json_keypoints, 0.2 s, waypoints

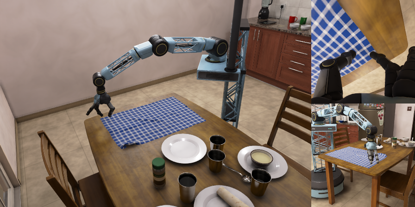R 790 560 69, 0 0 -100, 100 6 0, 40, tips 0 -33 176, 30 124 157, 0 30 178, -30 124 157. Camera 0 1835 968, 26 -83 -50, -96 -27 -5
{"arm": {"points": [790.1, 559.9, 188.9, 760.1, 557.9, 68.9, 819.9, 561.6, 68.8], "thumb": [0.0, -33.3, 175.6], "index": [30.3, 124.0, 157.4], "middle": [0.0, 29.9, 178.1], "ring": [-30.3, 124.5, 156.8]}}

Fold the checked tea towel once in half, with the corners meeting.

{"arm": {"points": [796.3, 551.7, 186.5, 766.5, 555.7, 66.6, 825.8, 547.5, 66.5], "thumb": [0.0, -33.5, 175.3], "index": [30.3, 124.3, 157.1], "middle": [0.0, 30.1, 177.8], "ring": [-30.3, 124.6, 156.7]}}
